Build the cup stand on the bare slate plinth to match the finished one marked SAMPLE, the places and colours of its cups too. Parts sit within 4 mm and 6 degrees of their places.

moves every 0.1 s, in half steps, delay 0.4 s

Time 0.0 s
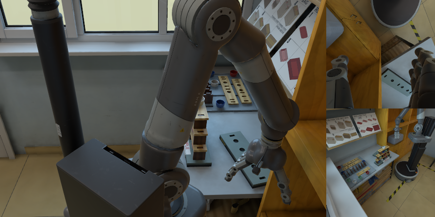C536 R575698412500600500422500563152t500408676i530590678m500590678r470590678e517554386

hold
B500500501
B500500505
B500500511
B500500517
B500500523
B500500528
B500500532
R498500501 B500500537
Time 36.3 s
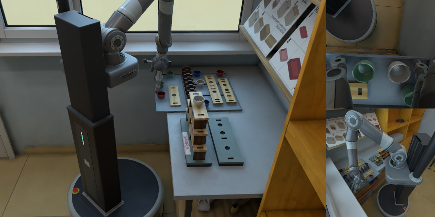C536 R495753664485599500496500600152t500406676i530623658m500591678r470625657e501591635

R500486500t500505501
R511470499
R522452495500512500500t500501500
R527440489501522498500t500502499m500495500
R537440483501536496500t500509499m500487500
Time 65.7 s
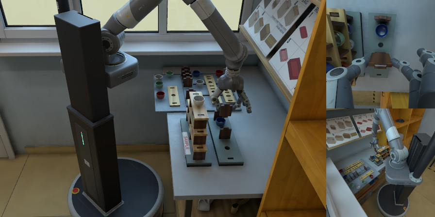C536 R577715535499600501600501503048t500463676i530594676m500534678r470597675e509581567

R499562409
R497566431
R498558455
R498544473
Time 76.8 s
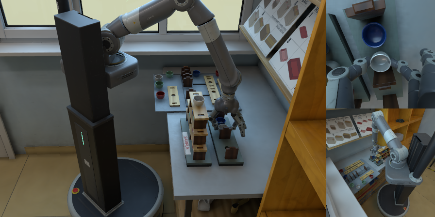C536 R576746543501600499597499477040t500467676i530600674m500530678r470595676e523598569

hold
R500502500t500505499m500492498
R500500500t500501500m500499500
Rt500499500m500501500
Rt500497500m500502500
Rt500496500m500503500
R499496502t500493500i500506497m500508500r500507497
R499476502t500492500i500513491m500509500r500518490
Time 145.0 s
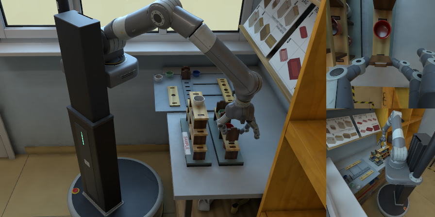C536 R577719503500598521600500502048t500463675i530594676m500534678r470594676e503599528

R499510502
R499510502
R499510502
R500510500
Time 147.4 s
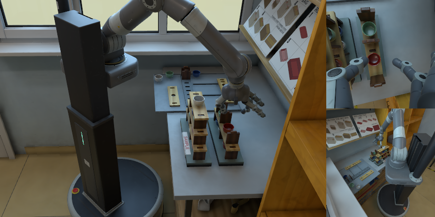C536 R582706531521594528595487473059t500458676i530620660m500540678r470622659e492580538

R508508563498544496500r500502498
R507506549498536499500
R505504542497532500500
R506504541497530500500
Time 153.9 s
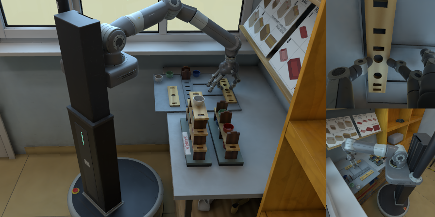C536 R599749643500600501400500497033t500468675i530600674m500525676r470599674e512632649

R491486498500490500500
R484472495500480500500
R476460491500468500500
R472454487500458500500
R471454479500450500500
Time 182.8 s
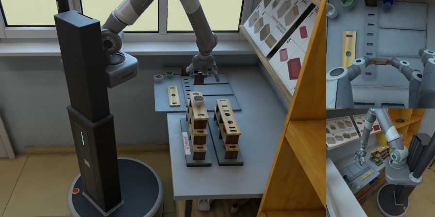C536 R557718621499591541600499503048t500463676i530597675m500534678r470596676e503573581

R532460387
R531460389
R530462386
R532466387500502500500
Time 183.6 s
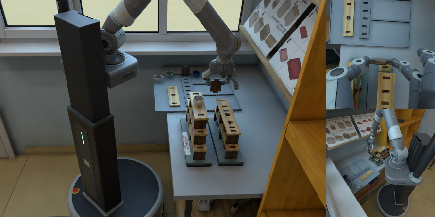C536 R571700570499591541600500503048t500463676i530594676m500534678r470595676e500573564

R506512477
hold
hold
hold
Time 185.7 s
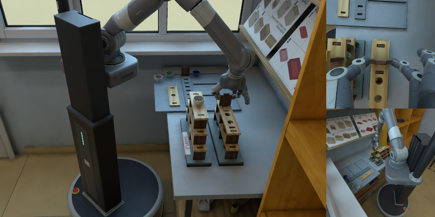C536 R576705550499591542600500502048t500463676i530594676m500534678r470595676e506582555

R499468507500498500500t500492500i500510495m500509500r500510495
R497474529502494501500i500517491r500519490
R496488556504490501500t500498500i500517491m500503500r500520488
R493508582504486501500i500516490r500516489
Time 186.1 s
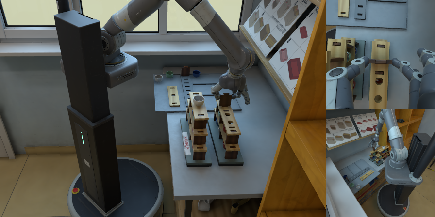C536 R576704550499591542600500502053t500460676i530594676m500537678r470595676e505581555

R494522597507482501500i500514490r500511491
R492532609509480502500i500512491r500512490
R492542609509478502500m500499500
R492546609509478502500i500504497r500505496
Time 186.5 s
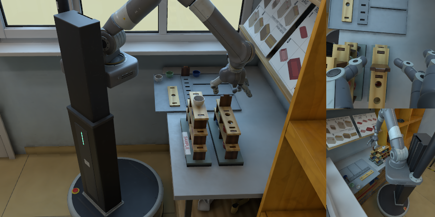C536 R576700559496590544600500508066t500454676i530610668m500543678r470614666e505579559

R493548607507480501500r500502498
R493550607507482501500
R493552607507480503500
R493552607507480503500
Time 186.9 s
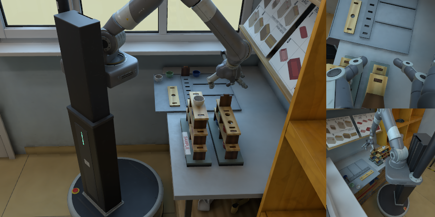C536 R574708583488587548597501524063t500456676i530624658m500542678r470623658e510583565

R493552607506480502500
R493548607507480501500
R492546609509480502500
R492544609507482503500
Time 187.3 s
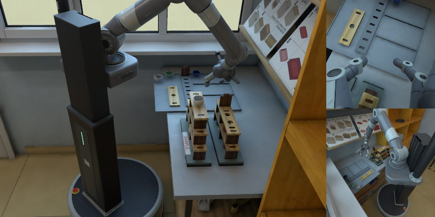C536 R572719607478584550592501539063t500456676i530624657m500542678r470624657e519592572

R492540612507482503500
R493536615507480503500
R491534616506478505500
R493530615505480504500
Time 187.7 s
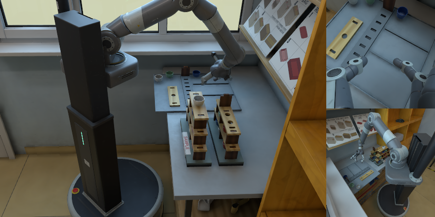C536 R570730632468580550585501553063t500456676i530624657m500542678r470624657e528604582

R493528615506480502500
R492522606507482503500
R493518595506484505500
R495512573505488504500
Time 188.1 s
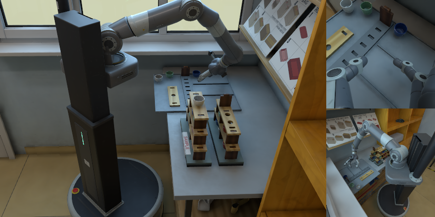C536 R568738657456576547574501567063t500456676i530624657m500542678r470624657e533619597

R496508553503492503500
R499504527503496500500
hold
hold
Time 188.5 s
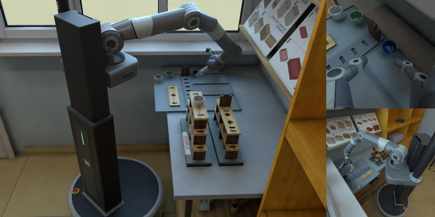C536 R566743680447573544564501577063t500456676i530624657m500542678r470624657e534635611

hold
R494508508
R486516514t500504500m500496500
R482522516t500505500m500495500
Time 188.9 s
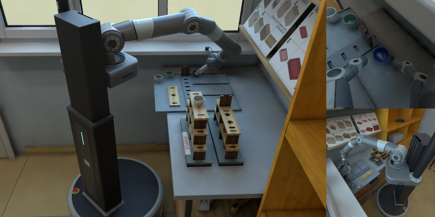C536 R566744685445572543562500579063t500456676i530624657m500542678r470624657e534638613

R483522515t500505500m500495500
R487518510t500505500m500495500
R492512507t500505500m500495500
R495506503t500505500m500495500
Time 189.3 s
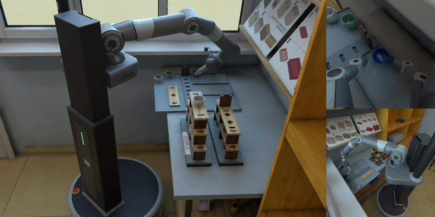C536 R563746687445572543562500578060t500457676i530624657m500540678r470624657e534639614

Rt500505500m500495500
Rt500506500m500495500
Rt500506500m500494500
Rt500502499m500497499
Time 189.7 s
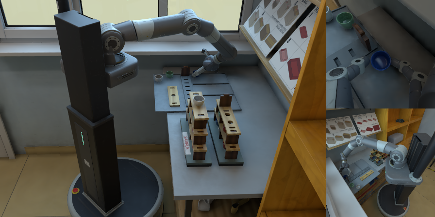C536 R561750689445572543562500578049t500462676i530624657m500534678r470624657e533640615

Rt500505498i500497503m500491497r500496503
R501496498t500508497i500493506m500485495r500493506
R501486486t500510497i500493506m500484495r500493506
R502474468500502500500i500492506r500492506
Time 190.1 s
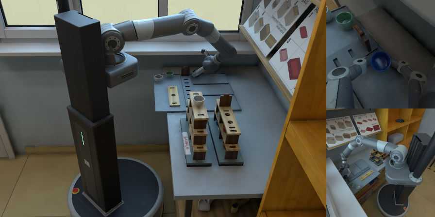C536 R561750689445572543562500578042t500466676i530624657m500532679r470624657e533640615

R507464444500504500500i500492506r500492506
R509456422500504500500i500492506r500492506
R508448407500506500500i500492505r500492505
R509444399500506500500i500492505r500492505
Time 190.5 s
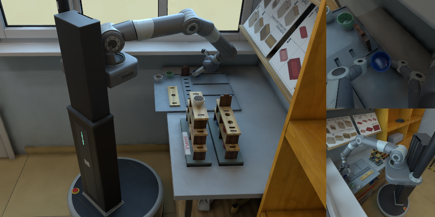C536 R561748687446572543562500578040t500467675i530618663m500530678r470618663e534636613

R510444395499506502500i500493504r500492505
R511446394500506503500i500492504r500492505
R511448394500506503500
R511448394499506502500i500494503r500497502
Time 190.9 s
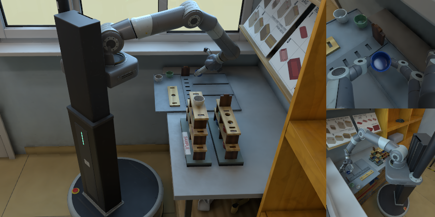C536 R563738669448572546566499575040t500467675i530609669m500530678r470608670e534620599

R511450394499504502500i500494503r500499500
R510452392500504503500
R511454391500506503500
R512454389499506502500r500498501
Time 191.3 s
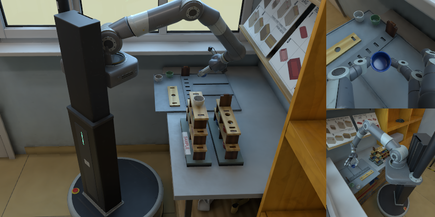C536 R565726646451572549570499571040t500467675i530600674m500530678r470600675e530608584

R511456391499506502500
R510458392499506502500r500497501
R511460391500506500500
R512460389502506501500
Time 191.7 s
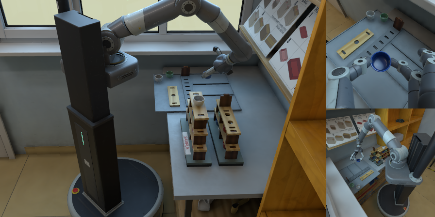C536 R568715621453572551574499568040t500467675i530595676m500530678r470599675e525600572

R511460391500506503500t500509498r500498500
R511460391499506502500
R511460391499508502500
R511462391500508503500
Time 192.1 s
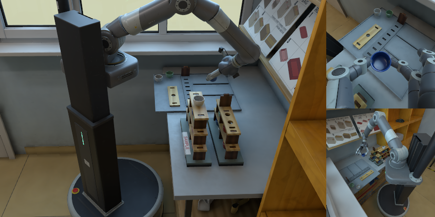C536 R571706597457572554577499563040t500467675i530595676m500530678r470596676e520597561

R511464391502506501500
R512470389500506500500
R509480389499506502500
R510494395500506503500
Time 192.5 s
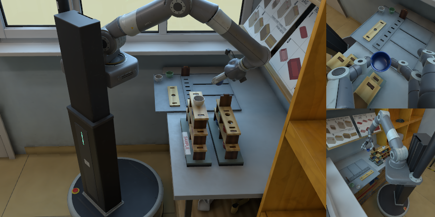C536 R573697572460572556581500559040t500467675i530595676m500530678r470594676e517598551

R510516411502506501500
R507538431500504500500
R504556454
R503568474500502500500
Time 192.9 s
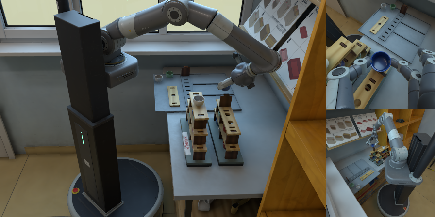C536 R576691547462572558584500554040t500467675i530595676m500530678r470594676e517606540

R502566488
R501550496
R502526501
hold
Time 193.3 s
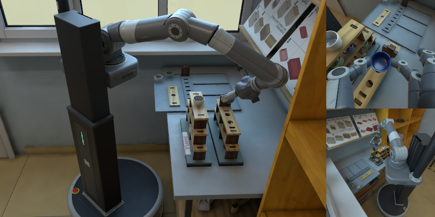C536 R577700533464572560585500552040t500467675i530595676m500530678r470594676e519619534

hold
hold
R498502499
R498504499497500500500
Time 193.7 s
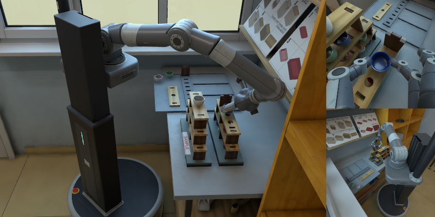C536 R578709532464571560586500552040t500467675i530595676m500530678r470594676e521624534

R498508499
R499510502
R499512502
R500510500
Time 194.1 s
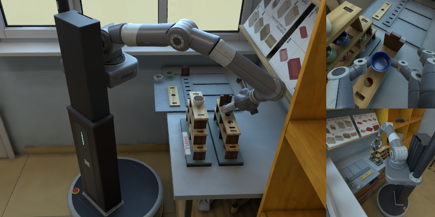C536 R577709532464572560586500551040t500467675i530595676m500530678r470594676e521623534

R500510500
R500508500
hold
hold
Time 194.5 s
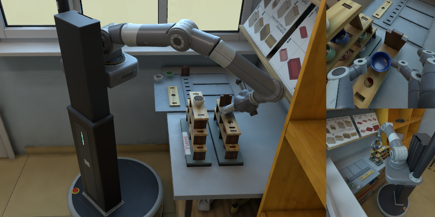C536 R577712532464572559586501552040t500467675i530595676m500530678r470594676e521624534

R500500500t500507499m500488497
Rt500502499m500496499
Rt500499500m500501500
Rt500498500m500502500
Rt500497500m500503500
R499496502t500496500m500504500
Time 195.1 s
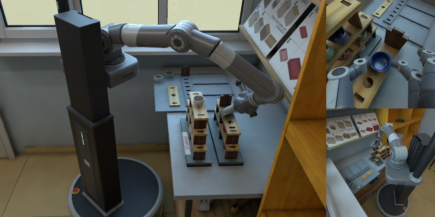C536 R577713532464572559586501551043t500466675i530595676m500532678r470594676e521625534

R499478502t500491500i500514492m500509500r500513493
R498456506i500517491r500522488
R492434522498502499500i500517490r500520489
R490420541498504499500t500496500i500516489m500503500r500514491
R485422560498506499500t500496500i500512490m500504500r500511492
R481434575500508500500i500510492r500509493
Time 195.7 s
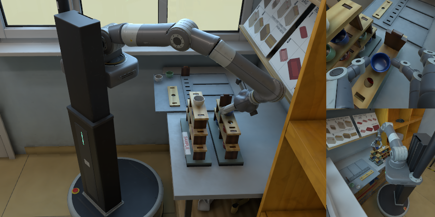C536 R577708533464572559586500551057t500459675i530605671m500539678r470604671e520621534

R479456591499508502500i500506495
R474478602497510500500
R474500610498510499500r500501499
R474516610498510499500r500501499
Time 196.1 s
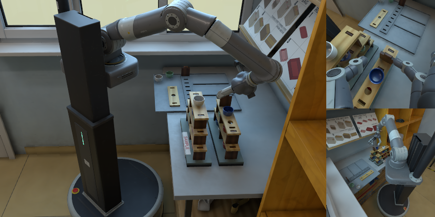C536 R574692545468573560588500547065t500455675i530621660m500543678r470622659e514600540

R475532608498510499500
R476540606498512499500
R475544605497512497500
R475544605497510497500
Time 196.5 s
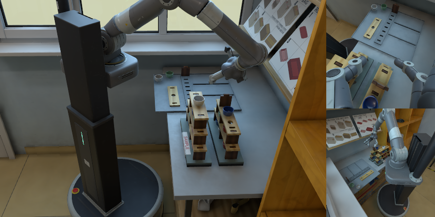C536 R568691569473575560591501540067t500454675i530624657m500544678r470624658e508585551

R475546605497510497500
R476546604497510497500
R475544605497510497500
R475544605497512497500
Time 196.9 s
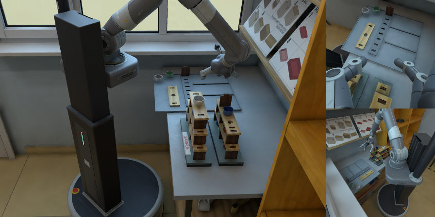C536 R563701593478576561595501533067t500454675i530624657m500544678r470625657e506580561

R475544605500512497500
R475542605500510497500
R475542608497510497500
R475542608497510497500
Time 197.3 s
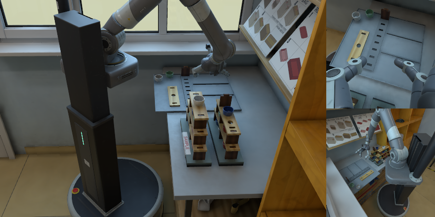C536 R557711617484578561597501525067t500454675i530624657m500544678r470625657e508579570

R475540608497510497500
R475538608497512497500
R476538609497512497500
R475538608497510497500
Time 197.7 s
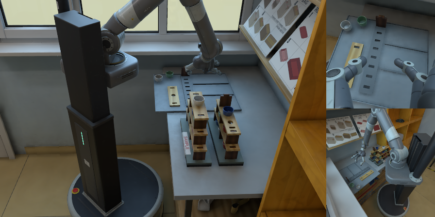C536 R551721641489579561599501517067t500454675i530624657m500544678r470625657e512581579

R478532601498510499500
R480528589500510497500
R485522570500508497500
R491514549
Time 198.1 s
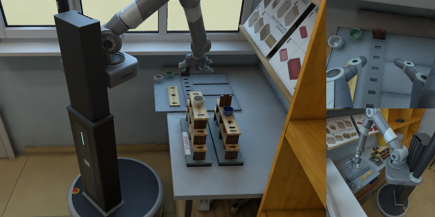C536 R545730665494581559600501509067t500454675i530624657m500544678r470625657e517587589

R497506526501502498500
hold
hold
R503498500500500500500
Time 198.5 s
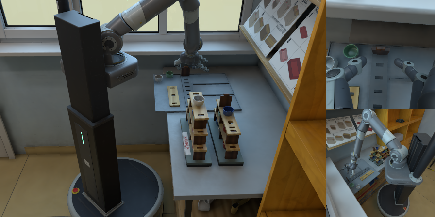C536 R542735680498581558600500503067t500454675i530624657m500544678r470625657e521593595

R502500501
R499506507
R500518516
R502526522t500505500m500495500
